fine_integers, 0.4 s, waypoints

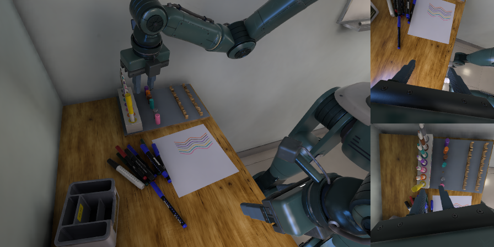R 477 -399 166, 6 -26 -96, -98 -19 -1, 32. L 373 -1 131, -1 -50 -87, -100 2 0, 80. Base. Camera 603 86 501, -34 -63 -70, -89 45 4
47662,-39911,16591,22840,-18826,3240,3181,37339,-53,13059,19079,-19451,5162,8000,0,0,0

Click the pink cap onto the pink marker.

44722,-39829,9554,22725,-18918,3082,3182,37342,-84,13078,19088,-19416,5070,8000,21,5,-1
